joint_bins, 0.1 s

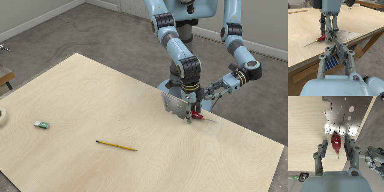R joints 72 -5 26 5 -88 -47, 708 -163 25, 11 12 -99, -78 63 -1, 52. L joints 44 -12 54 62 -72 102, 644 -89 55, 22 -93 -28, -97 -23 1, 3. Torso joints 401. Camera 1296 -418 738, -72 7 -69, 15 99 -5

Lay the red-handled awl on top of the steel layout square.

128 128 127 128 128 128 51 128 128 128 128 128 128 15 128
